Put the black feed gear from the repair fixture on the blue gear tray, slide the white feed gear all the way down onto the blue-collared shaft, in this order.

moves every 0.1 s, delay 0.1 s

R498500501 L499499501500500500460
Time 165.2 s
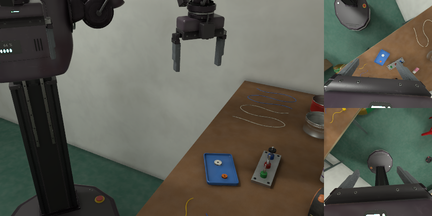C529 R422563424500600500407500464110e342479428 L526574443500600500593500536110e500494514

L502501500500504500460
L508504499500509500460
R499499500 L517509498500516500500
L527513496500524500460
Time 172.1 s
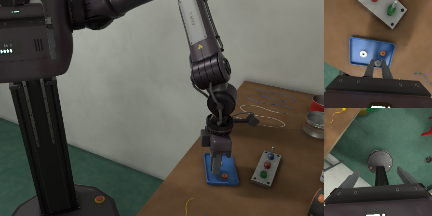C529 R422563424500600500407500464110e342479428 L539640418500600500502500400021e514520472

hold
hold
L499504500
L499508500
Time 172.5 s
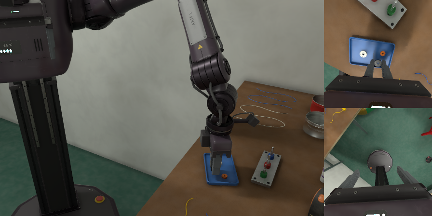C529 R422563424500600500407500464110e342479428 L539640418500600500502500400021e514520472

L499507500
L499504500500500499510
L498502500500500499509
L498500501500500500500
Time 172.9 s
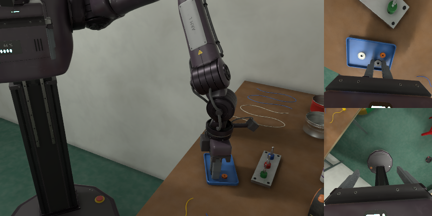C529 R422563424500600500407500464110e342479428 L539644418500600500502500400021e514522470

hold
hold
hold
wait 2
L499491501
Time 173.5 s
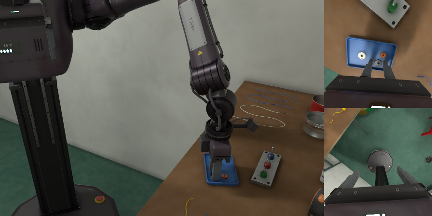C529 R422563424500600500407500464110e342479428 L539644418500600500502500400030e514522470

L500484503500499500504
L503485513500495500500
L507490524500491500500
L509495525500490500500
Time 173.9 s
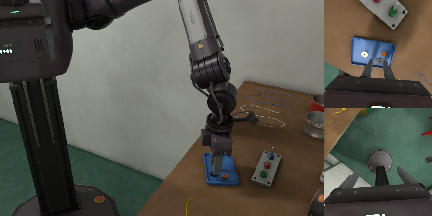C529 R422563424500600500407500464110e342479428 L540639420500600500505500400030e515519474

L507499522500491500500
L504500515500494500500
L502500508500497500500
L500499504
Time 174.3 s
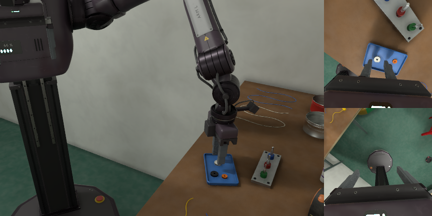C529 R422563425500600500407500464110e342479428 L543638429500600500518500402034e517519482

hold
hold
hold
L499505500
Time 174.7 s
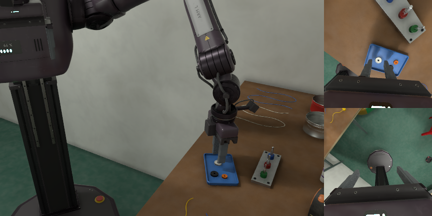C529 R422563424500600500407500464110e342479428 L543639430500600500519500402034e517519483

L499511500
L499511500
L499507500
L499503501
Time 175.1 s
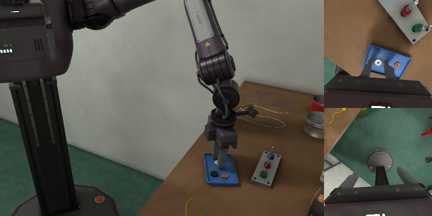C529 R422563424500600500407500464110e342479428 L543643430500600500519500402034e518521481

hold
hold
L499499500500499500466
hold
hold
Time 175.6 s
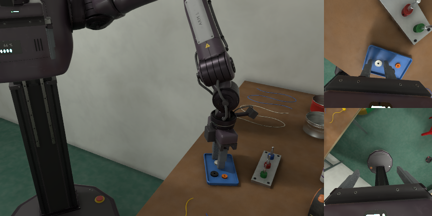C529 R422563424500600500407500464110e342479428 L543644430500600500519500402034e518522481

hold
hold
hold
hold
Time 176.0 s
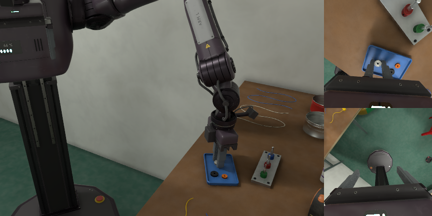C529 R422563424500600500407500464110e342479428 L544644430500600500520500402021e518522481

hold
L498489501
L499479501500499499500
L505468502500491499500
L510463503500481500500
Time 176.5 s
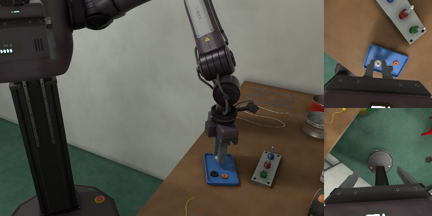C529 R422563424500600500407500464110e342479428 L544638430500600500522500402021e517519483

L516470503500473501500
L520483503501467500500
L521492503501465500500
L521496503500465500500
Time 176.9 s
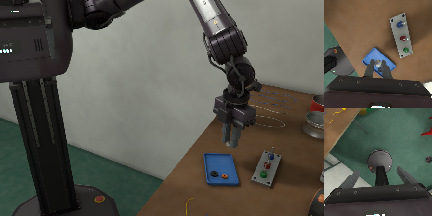C529 R422563425500600500407500464110e342479428 L552627431500600500561500421021e517517487

L520498503500465500500
L520498504500465499500
L520497504500464499500
L521497503499464500500
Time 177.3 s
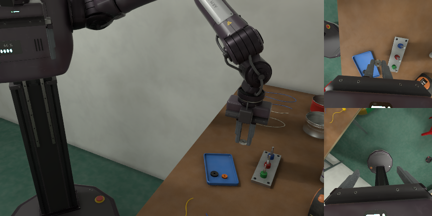C529 R422563424500600500407500464110e342479428 L561627432500600500593500464021e519522487

L521498503500465500500
L520499503500465500500
L520498503500465499500
L520498504500465499500
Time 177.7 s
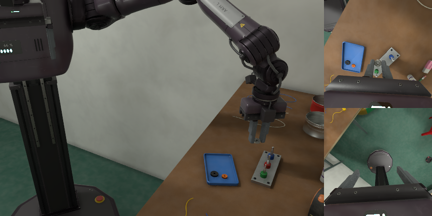C529 R422563424500600500407500464110e342479428 L571626433500600500598500518021e520527484

L520499504500465499500e499511482
L520501503500466500500e497510480
L517505502500471500500e496508481
L512508502500477499500e497507486
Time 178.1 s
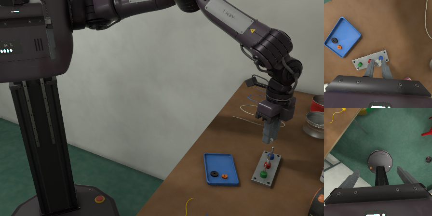C529 R422563424500600500407500464110e342479428 L581627434500600500577500564021e520531478

L506508502499487499500e498503491
L501507502e499501495
Le499502495
L498500501500500500500
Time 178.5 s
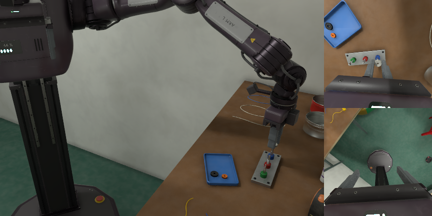C529 R422563424500600500407500464110e342479428 L583631435500600500565500576021e519532475

hold
hold
hold
L498500500
L498502500e498501494
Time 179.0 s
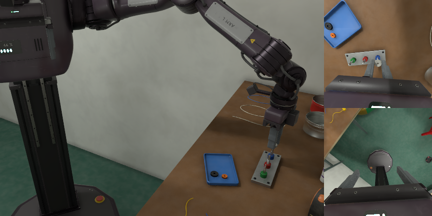C529 R422563424500600500407500464110e342479428 L583631434500600500565500576021e519532474

L499502500
L499501501
hold
hold
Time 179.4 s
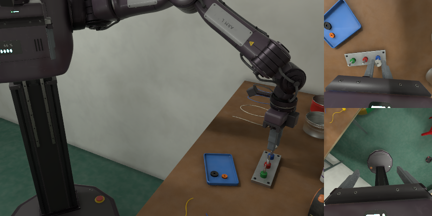C529 R422563424500600500407500464110e342479428 L583632434500600500565500576021e519532473

L499500501
hold
L499502501e499502496
L499503501e498500495
L499504501e498501495
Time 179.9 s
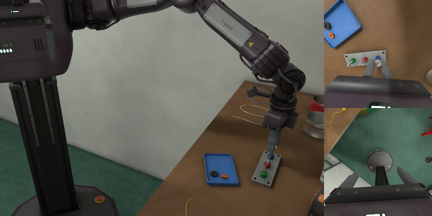C529 R422563424500600500407500464110e342479428 L583633434500600500565500576021e519532473

L499503501e498500496
L499503500e498501494
L499503500e498502494
L499502501e498502495
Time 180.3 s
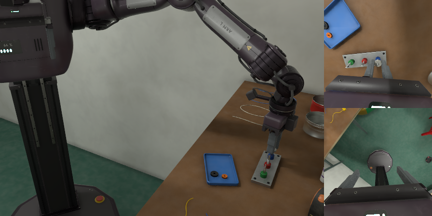C529 R422563424500600500407500464110e342479428 L583635434500600500565500576021e518531472

L499501501e499503495
hold
hold
hold
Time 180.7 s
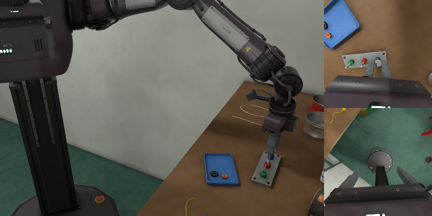C529 R422563424500600500407500464110e342479428 L583636434500600500565500576021e517530470

L499500501
L499499501500500500513
hold
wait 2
L498497500
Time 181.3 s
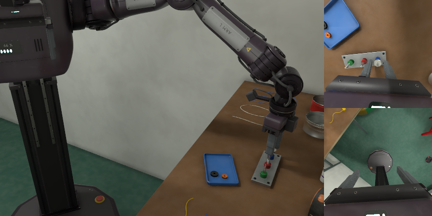C529 R422563424500600500407500464110e342479428 L584636434500600500565500576034e517530470

L498489500
L498480501
L498469501
L498460501
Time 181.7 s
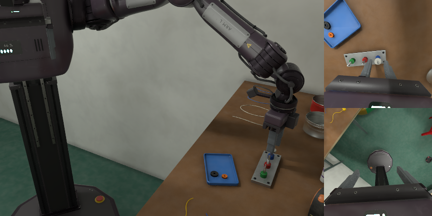C529 R422563424500600500407500464110e342479428 L583632434500600500565500576034e517528471

L498457500
L498461501
L499472501
L499483501
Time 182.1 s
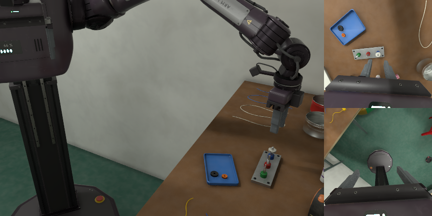C529 R422563424500600500407500464110e342479428 L583615434500600500565500576034e514518473

L499492501
hold
hold
hold
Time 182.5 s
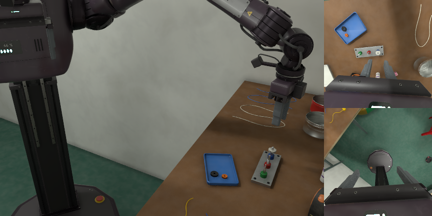C529 R422563424500600500407500464110e342479428 L583611434500600500565500576034e513516473

hold
hold
hold
hold
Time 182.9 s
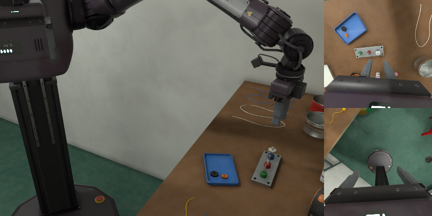C529 R422563424500600500407500464110e342479428 L583611434500600500565500576034e513516473

hold
hold
hold
hold
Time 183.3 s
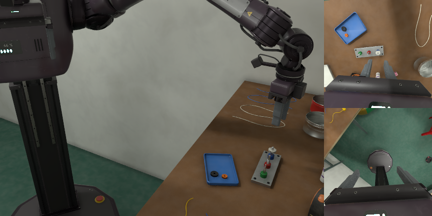C529 R422563424500600500407500464110e342479428 L583611434500600500565500576034e513516473

done
